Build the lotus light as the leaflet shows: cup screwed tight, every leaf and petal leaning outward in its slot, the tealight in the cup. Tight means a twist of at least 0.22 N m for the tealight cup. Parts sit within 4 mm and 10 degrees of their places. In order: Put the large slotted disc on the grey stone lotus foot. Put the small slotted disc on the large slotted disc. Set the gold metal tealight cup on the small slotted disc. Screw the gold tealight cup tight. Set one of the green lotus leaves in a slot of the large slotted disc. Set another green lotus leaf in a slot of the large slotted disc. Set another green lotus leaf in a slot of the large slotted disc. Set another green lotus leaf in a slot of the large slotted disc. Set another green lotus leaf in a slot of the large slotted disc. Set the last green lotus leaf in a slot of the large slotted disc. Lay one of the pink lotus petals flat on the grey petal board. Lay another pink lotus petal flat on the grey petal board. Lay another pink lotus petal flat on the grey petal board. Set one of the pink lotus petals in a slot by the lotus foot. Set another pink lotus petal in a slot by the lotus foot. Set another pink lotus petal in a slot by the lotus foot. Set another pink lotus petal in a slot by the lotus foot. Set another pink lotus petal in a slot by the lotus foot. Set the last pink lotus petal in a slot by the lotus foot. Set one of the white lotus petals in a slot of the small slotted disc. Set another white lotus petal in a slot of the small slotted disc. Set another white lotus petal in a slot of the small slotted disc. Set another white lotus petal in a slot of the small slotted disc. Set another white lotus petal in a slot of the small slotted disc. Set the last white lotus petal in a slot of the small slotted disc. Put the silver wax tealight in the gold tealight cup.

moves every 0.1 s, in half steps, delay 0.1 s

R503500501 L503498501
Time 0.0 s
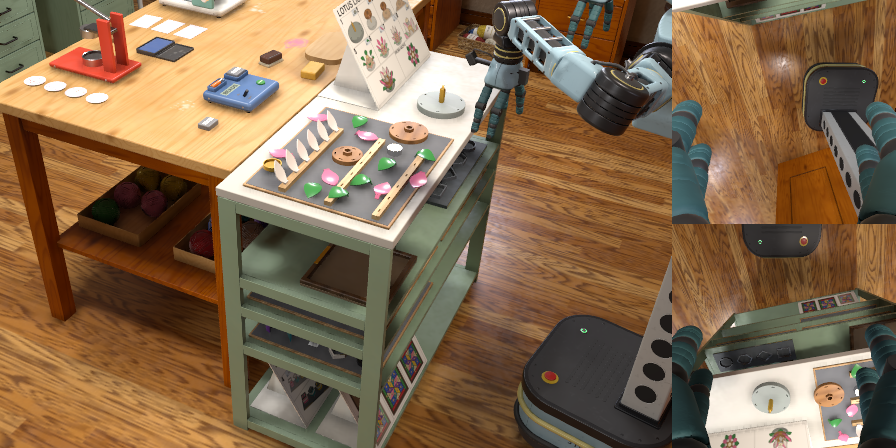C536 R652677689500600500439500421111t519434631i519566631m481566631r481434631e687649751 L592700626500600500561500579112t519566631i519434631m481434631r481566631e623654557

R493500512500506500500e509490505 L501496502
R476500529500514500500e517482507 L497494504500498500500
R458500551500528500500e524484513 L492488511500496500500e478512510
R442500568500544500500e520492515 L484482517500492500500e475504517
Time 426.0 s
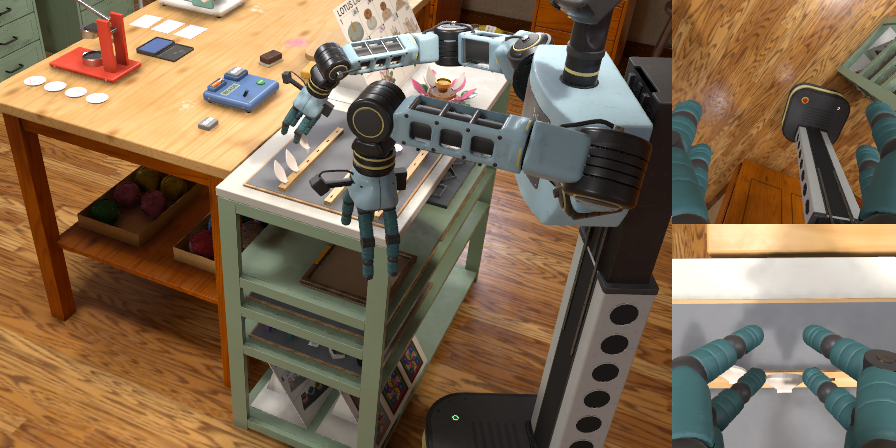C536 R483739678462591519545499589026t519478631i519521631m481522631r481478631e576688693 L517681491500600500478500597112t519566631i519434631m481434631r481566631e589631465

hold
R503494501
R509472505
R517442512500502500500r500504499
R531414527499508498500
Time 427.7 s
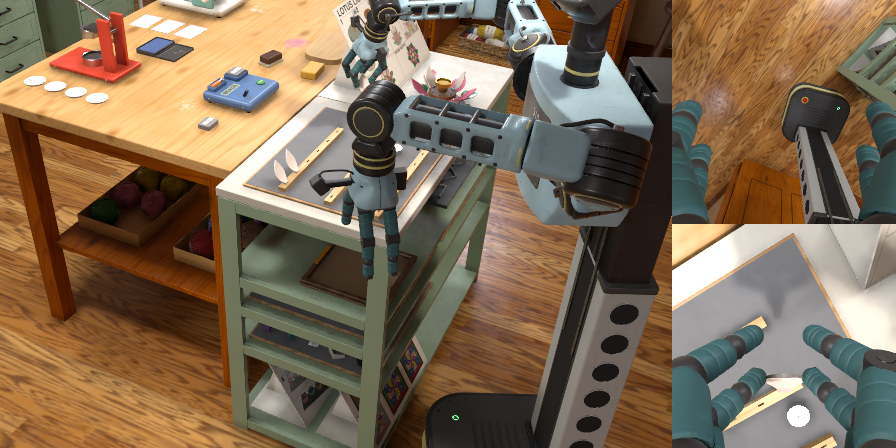C536 R528720719482594528587501550026t519478631i519521631m481522631r481478631e615665703 L517681491500600500478500597112t519566631i519434631m481434631r481566631e589631465

R609498603503552496500
R609498603504552498500
R609498603505552497500m500496499
R611500602505550497500
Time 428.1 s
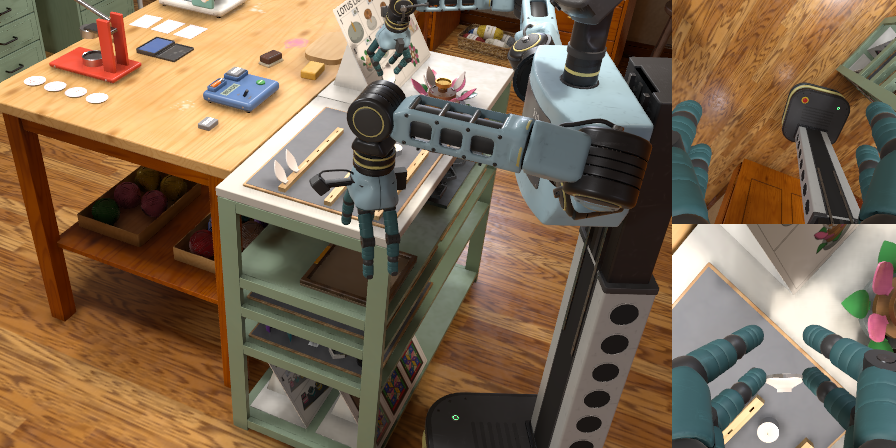C536 R545720736492594533597500523026t519478631i519521631m481522632r481478631e625660701 L517681491500600500478500597112t519566631i519434631m481434631r481566631e589631465

R611500602506548499500
R612498604509546500500
R613498606509544500500e528490489
R613500606509540500500e523496491
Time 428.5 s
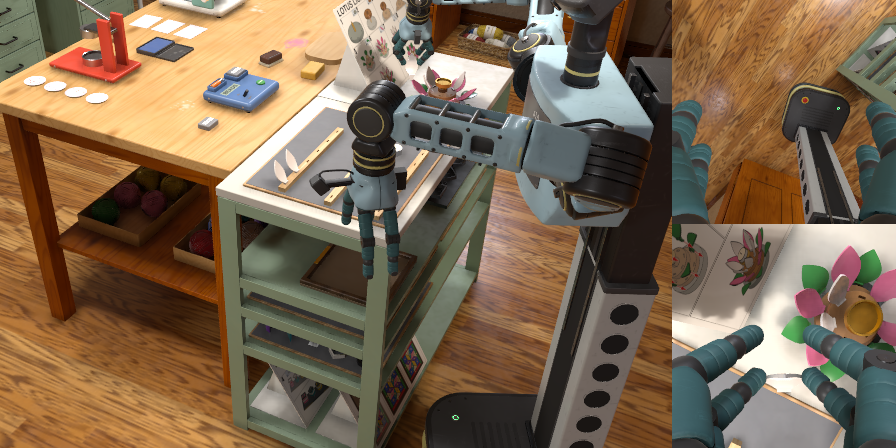C536 R563720753502593536600499496026t519478631i519521631m481522631r481478631e630657699 L517681491500600500478500597112t519566631i519434631m481434631r481566631e589631465

R611504602509536500500m500497498e517500494
R603516595509530500500e510504497
R592528582509526500500r500504498
R573544565
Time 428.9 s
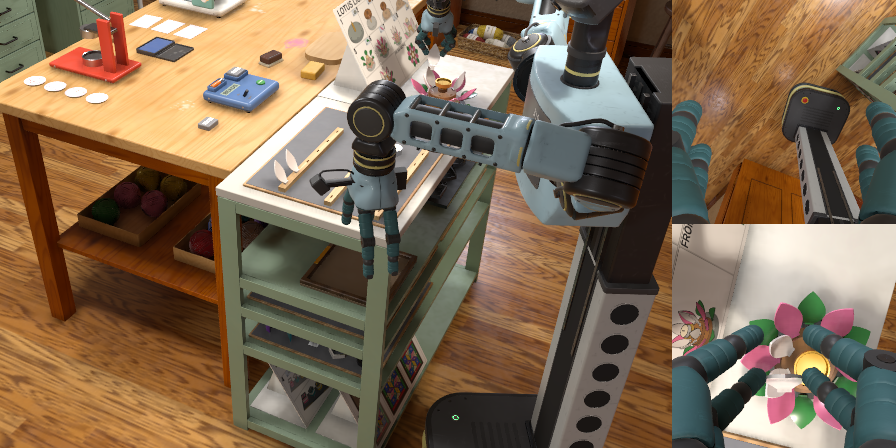C536 R581722769509592539597500476026t519478631i519521631m481522631r481478631e632657699 L517681491500600500478500597112t519566631i519434631m481434631r481566631e589631465

R554554547504510500500m500496499
R532558529r500504499
R516552515
R506536504m500496500
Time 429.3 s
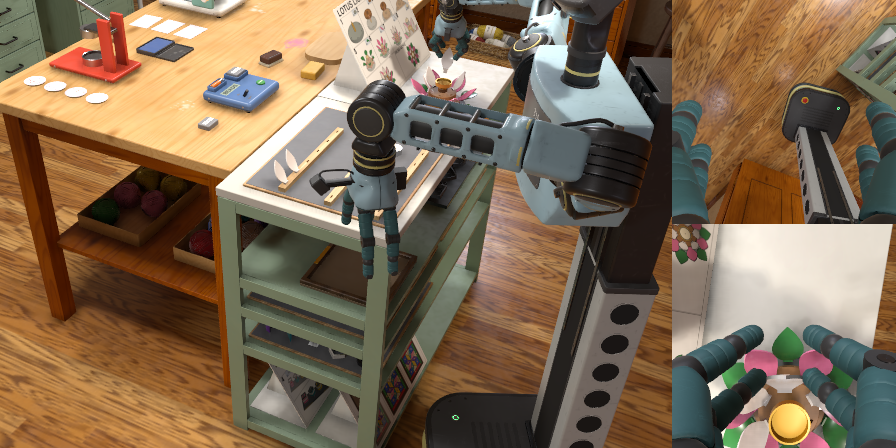C536 R589731777512591540595501470026t519478631i519521631m481522631r481478630e631659700 L517681491500600500478500597112t519566631i519434631m481434631r481566631e589631465

Rr500504500
hold
hold
Rm500495499
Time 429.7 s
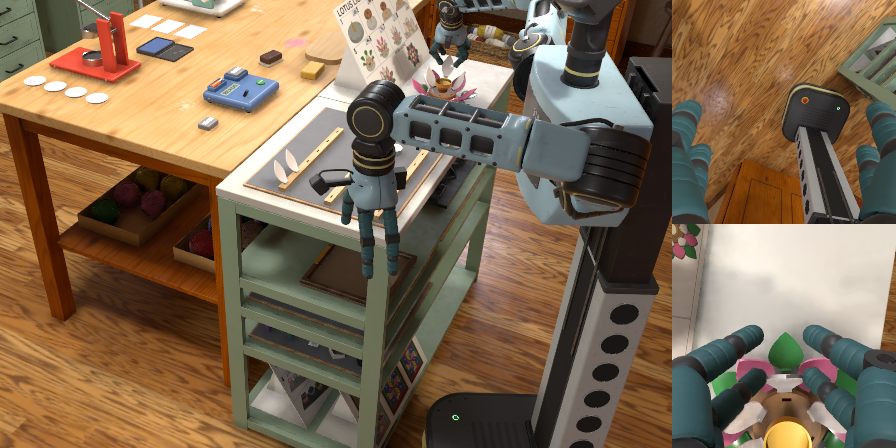C536 R590734778512591540595501470026t519478631i519521631m481522631r481478631e630660700 L517681491500600500478500597112t519566631i519434631m481434631r481566631e589631465

hold
R501500493
R499500483
R498500477499502498500r500504499
R497500470
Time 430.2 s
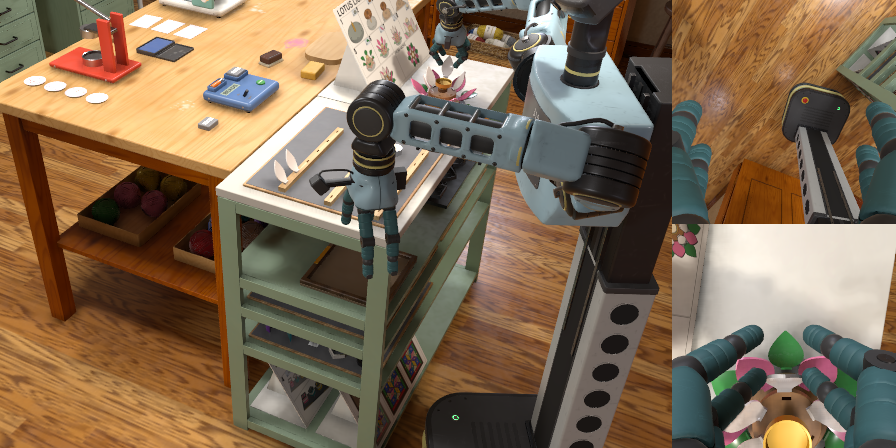C536 R589734776512591540595501470026t519478631i519521631m481522631r481478631e631659700 L516681491500600500478500597112t519566631i519434631m481434631r481566631e589631465

R500502476
R499506485
R500510491
R500512496
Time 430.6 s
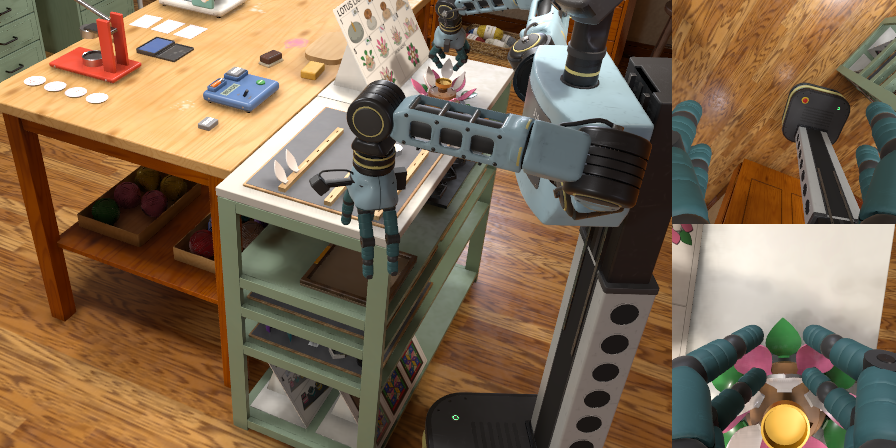C536 R589735773513591540595500469026t519478631i519521631m481522631r481478631e631658699 L517681491500600500478500597112t519566631i519434631m481434631r481566631e589631465

R501512497
R503510496
R503508496
hold
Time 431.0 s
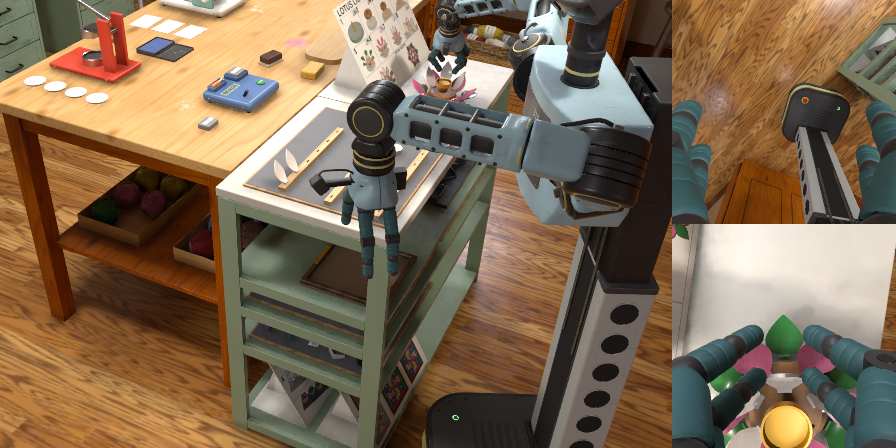C536 R589737773513591540595500469026t519478631i519521631m481522631r481478631e631659699 L517681491500600500478500597112t519566631i519434631m481434631r481566631e589631465

hold
hold
hold
R502502499
R502506499
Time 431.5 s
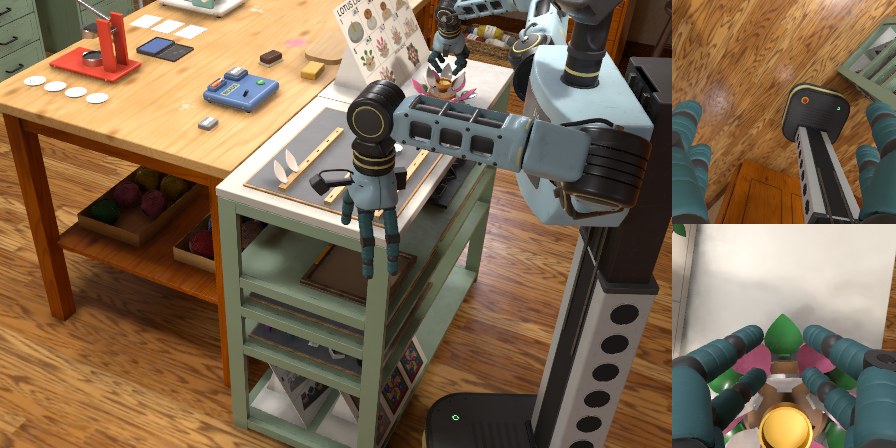C536 R589738773513591540595500469026t519478631i519521631m481522631r481478631e630659700 L517681491500600500478500597112t519566631i519434631m481434631r481566631e589631465

R502508499
R502508499
hold
Rt500496500i500505500m500500499r500499499
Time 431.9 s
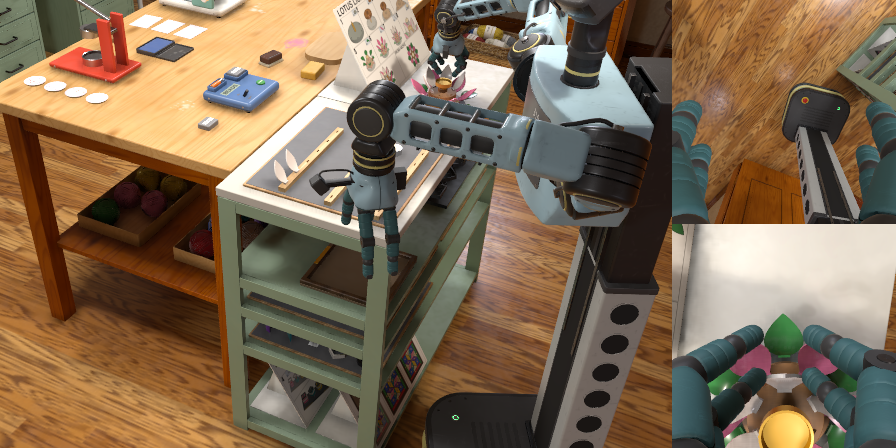C536 R589739773513591540595500469026t519478631i519521631m481522631r481478631e630659700 L517681491500600500478500597112t519566631i519434631m481434631r481566631e589631465

R503500496m500501499r500498499
Rt500496500m500502499r500498499
Rm500502499r500498499
Rm500502500r500498500
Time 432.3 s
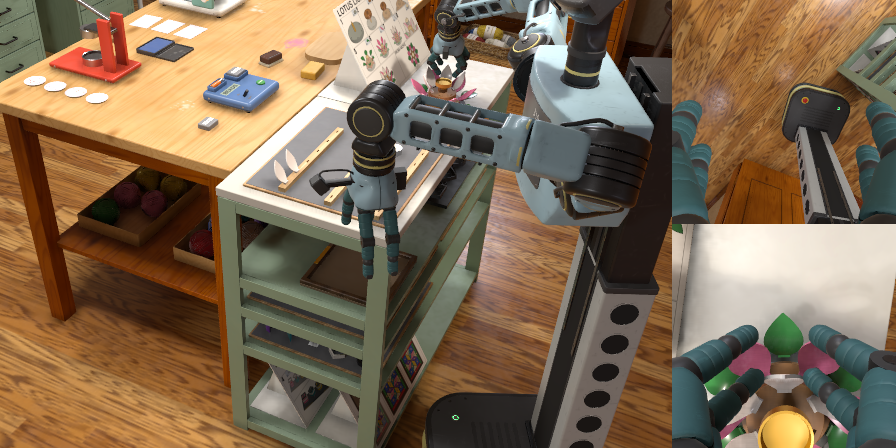C536 R589740773513591540595500469035t519474631i519526631m481524630r481476630e630659700 L517681491500600500478500597112t519566631i519434631m481434631r481566631e589631465

Rm500503501r500498501
hold
hold
R501470497
R496446491t500498500i500502500m500502500r500498500e517494494
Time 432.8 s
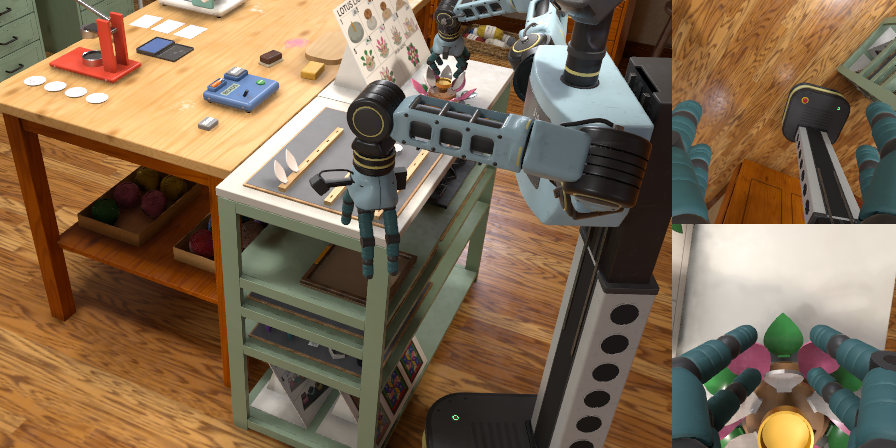C536 R589739773513591540595500469036t519474631i519526631m481526631r481474631e630659700 L517681491500600500478500597112t519566631i519434631m481434631r481566631e589631465

R472434469498494501500m500502500
R446440442496490500500r500498500
R418458417493480499500
R402474403493474499500
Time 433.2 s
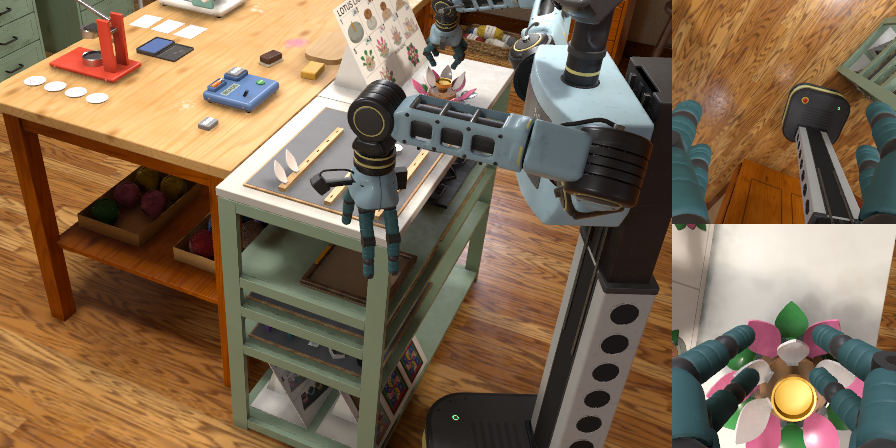C536 R581729766511591539597500474039t519472631i519528631m481528631r481472631e632657699 L517681491500600500478500597112t519566631i519434631m481434631r481566631e589631465

R395488393493468499500
R395494391491464500500
R395498391491462500500
R397498392491458500500
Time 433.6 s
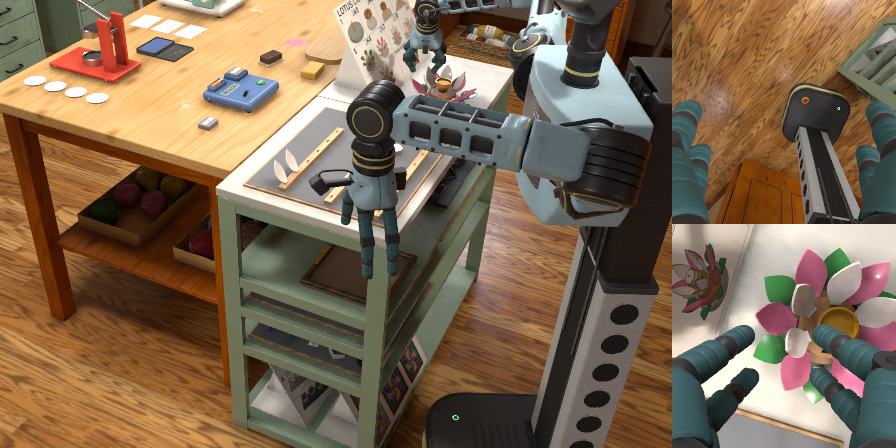C536 R564728749505593537600498492039t519472631i519528631m481528631r481472631e629657700 L516681491500600500478500597112t519566631i519434631m481434631r481566631e589631465

R398500394491456500500e465528515
R399500395492454502500
R400498397493454503500
R400498397495454503500
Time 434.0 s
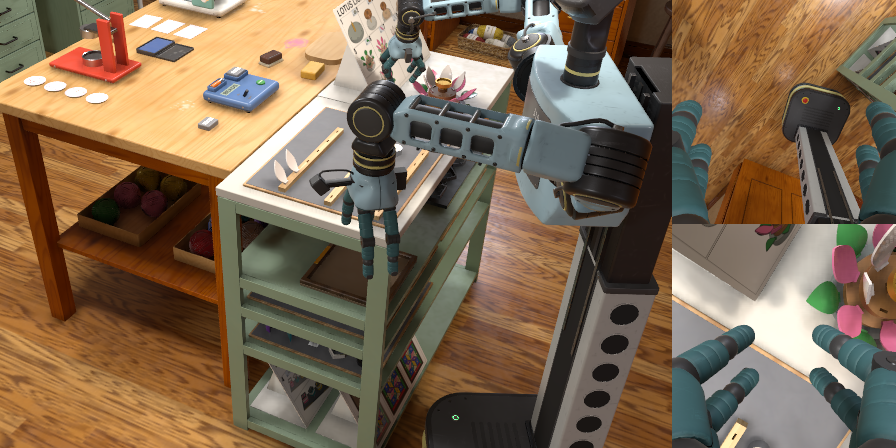C536 R547728733496594533599498517039t519472631i519528631m481528631r481472631e623662702 L517681491500600500478500597112t519566631i519434631m481434631r481566631e589631465

R400498397495452503500
R401498399497452504500
R401498399498450505500
R402498398500452504500
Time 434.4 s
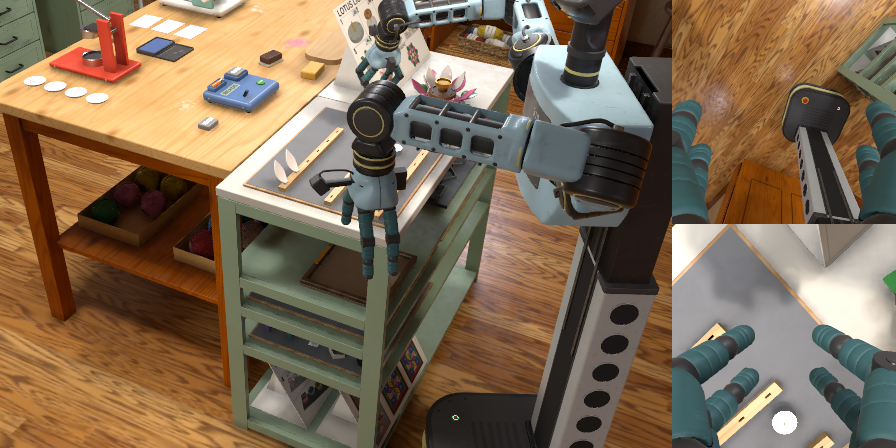C536 R530728716487595529591500542039t519472631i519528631m481528631r481472631e614667704 L517681491500600500478500597112t519566631i519434631m481434631r481566631e589631465

R402498398501452506500
R402498398501452506500
R400498397503454507500
R400498397503456507500
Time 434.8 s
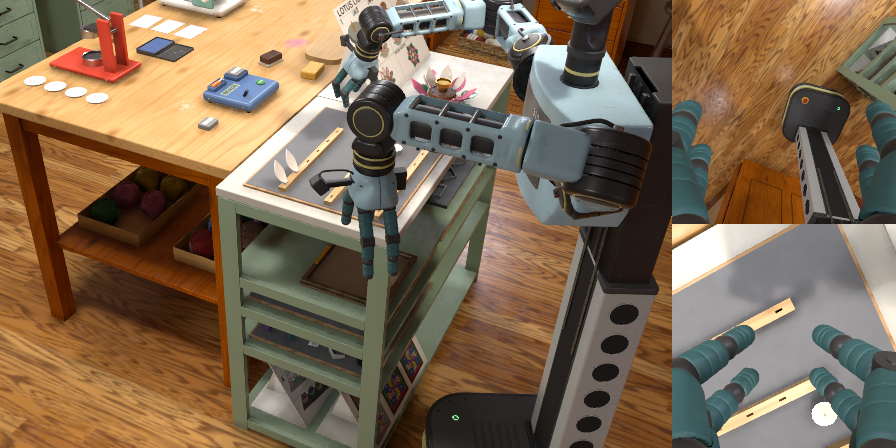C536 R513728700477594525576501565039t519472631i519528631m481528631r481472631e601674703 L517681491500600500478500597112t519566631i519434631m481434631r481566631e589631465

R399498395505458506500
R396498394505460506500
R399498395505462506500
R401500399505466506500e402528452
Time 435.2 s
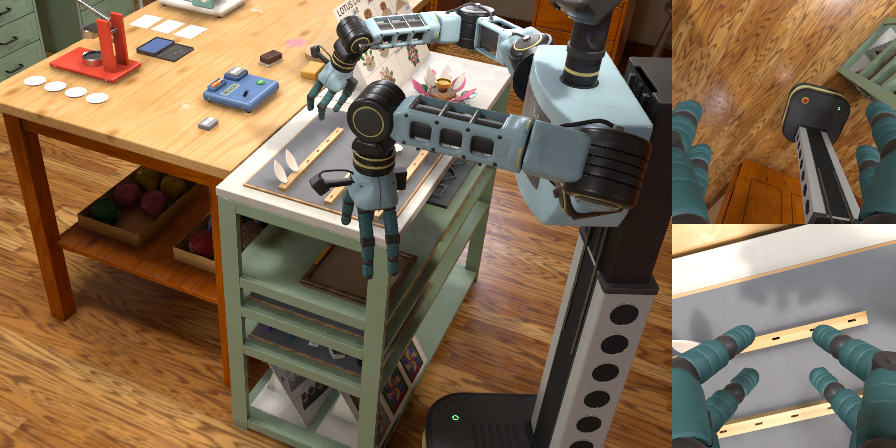C536 R496728684470593521559501580039t519472631i519528631m481528631r481472631e585682698 L516681491500600500478500597112t519566631i519434631m481434631r481566631e589631465

R409504406505470506500e411524449
R417510415505476506500
R432522428503482507500
R448534443503490505500
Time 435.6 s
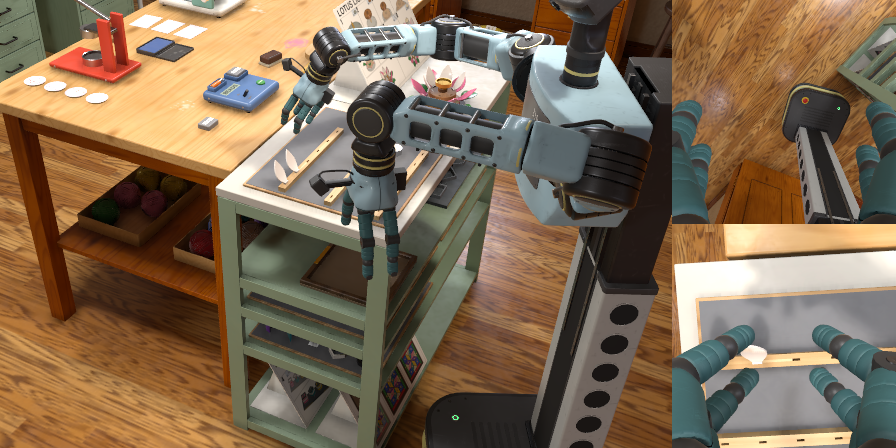C536 R482729670464592519547500588039t519472631i519528631m481528631r481472631e571686690 L516681491500600500478500597112t519566631i519434631m481434631r481566631e589631465

R468542465502494504500
R485544483
R496534495
hold
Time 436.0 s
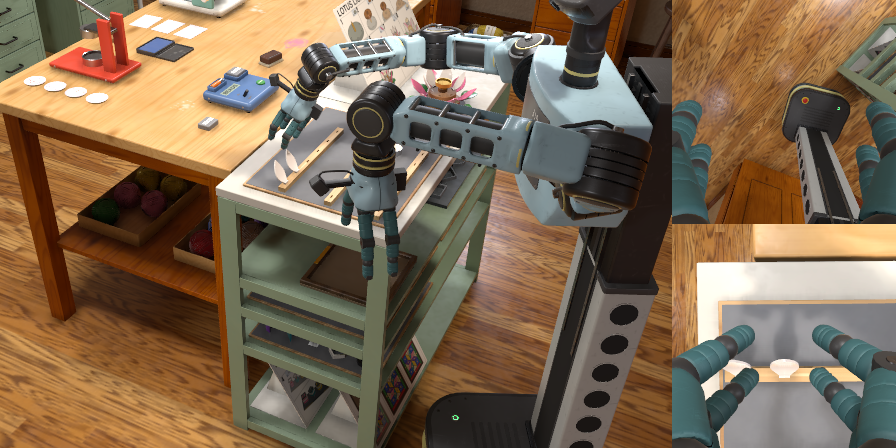C536 R477736665463591518544500590039t519472631i519528631m481528631r481472631e567688687 L516681491500600500478500597112t519566631i519434631m481434631r481566631e589631465

hold
hold
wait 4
R504498503
hold
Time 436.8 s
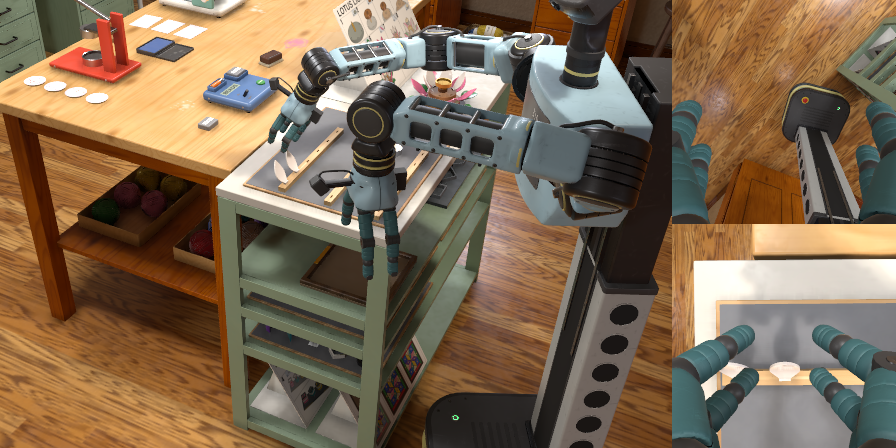C536 R477737665463591518544500590039t519472631i519528631m481528631r481472631e567689687 L517681491500600500478500597112t519566631i519434631m481434631r481566631e589631465

hold
hold
R503518501
R503534501
R504548498502500499500
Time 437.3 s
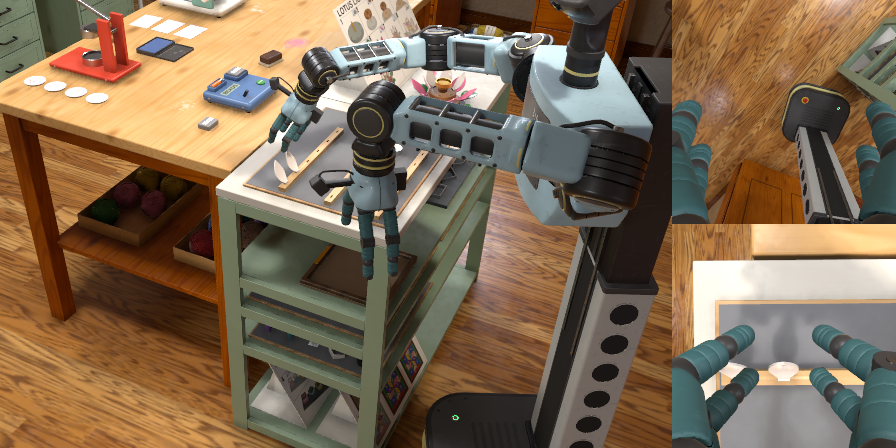C536 R477738665463591518544500590039t519472631i519528631m481528631r481472631e568689687 L517681491500600500478500597112t519566631i519434631m481434631r481566631e589631465

R504546498
R504540498
R502532499
R502520499
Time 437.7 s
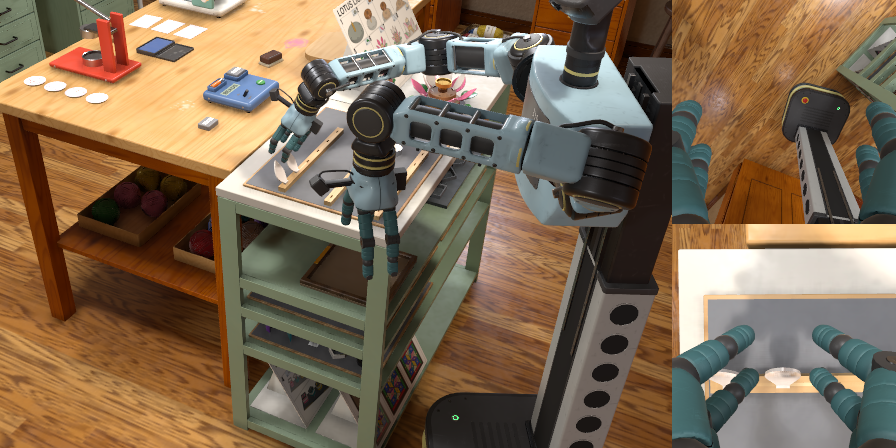C536 R477746665463591519544499590039t519472631i519528631m481528631r481472631e568692686 L516681491500600500478500597112t519566631i519434631m481434631r481566631e589631465

R503510501
hold
Rt500505500i500495500m500495500r500505500
hold
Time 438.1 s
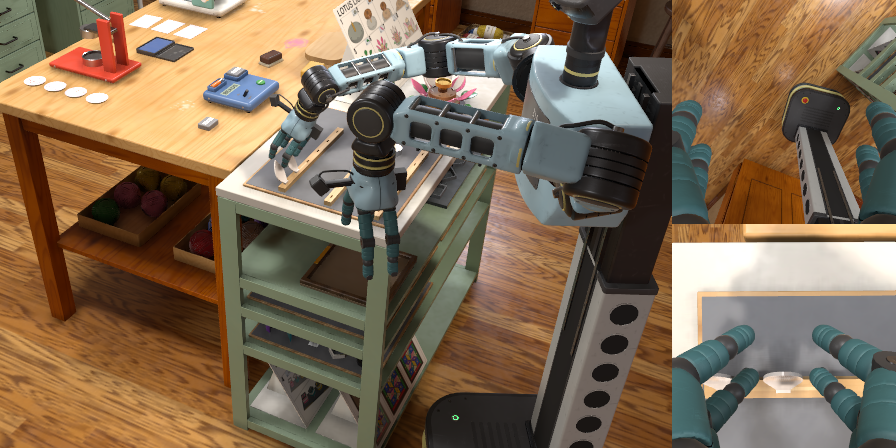C536 R477748665463591519544499590039t519472631i519528631m481528631r481472631e568692686 L517681491500600500478500597112t519566631i519434631m481434631r481566631e589631465

Rt500505500i500495500m500495500r500505500
Rt500503499i500496499m500496499r500504499
Rt500506499i500491498m500491498r500509498
Rt500509497i500487496m500486496r500514496
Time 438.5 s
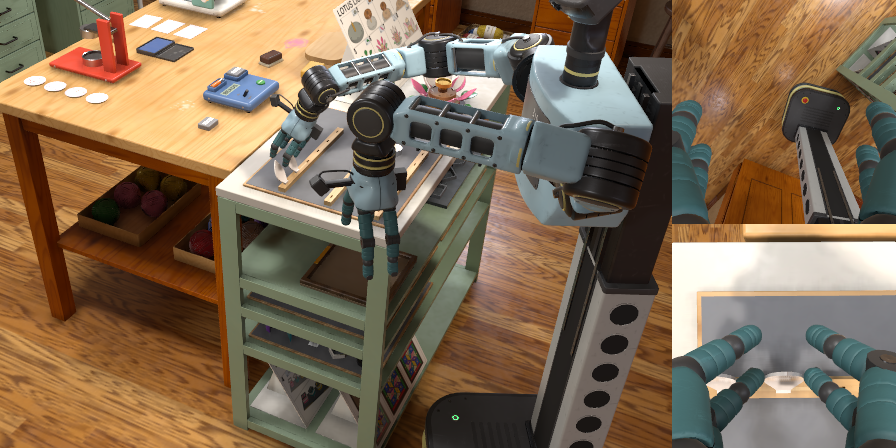C536 R477748665463591519544499590028t519478631i519522631m481523631r481477631e568692686 L517681491500600500478500597112t519566631i519434631m481434631r481566631e589631465

Ri500488496
Rt500497501i500505501m500501500r500500501
Ri500509503
hold
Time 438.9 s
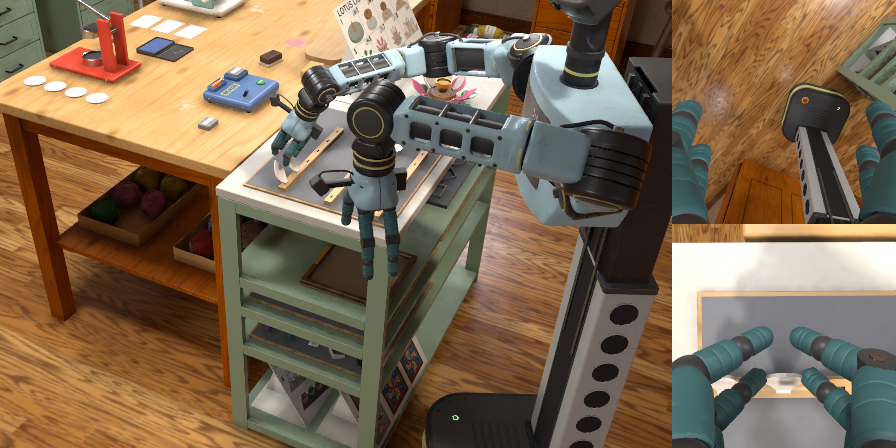C536 R477748665463591519544499590016t519483630i519515629m481522631r481478631e568692686 L517681491500600500478500597112t519566631i519434631m481434631r481566631e589631465

Rm500500501r500501500
R502496499
R502492499r500502499
R502486499m500499500
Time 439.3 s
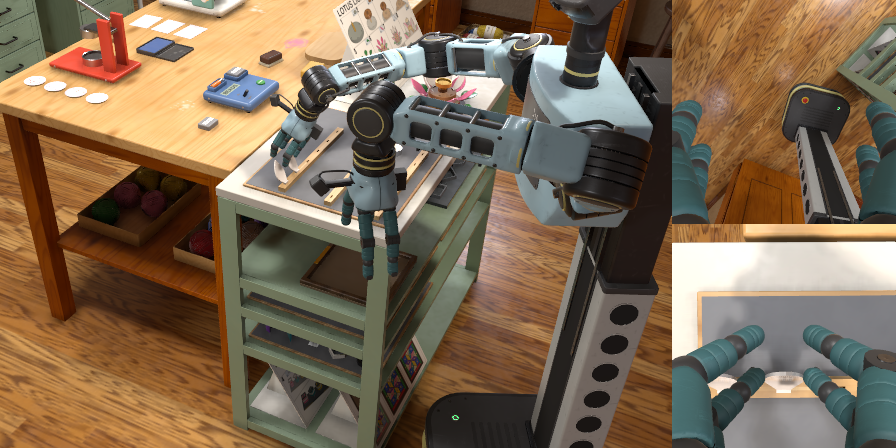C536 R477747665463591519544499590026t519479631i519522631m481523632r481477632e568692686 L517681491500600500478500597112t519566631i519434631m481434631r481566631e589631465

R500478500m500498500
R503472501m500498499
R503464501
R503464501m500498499
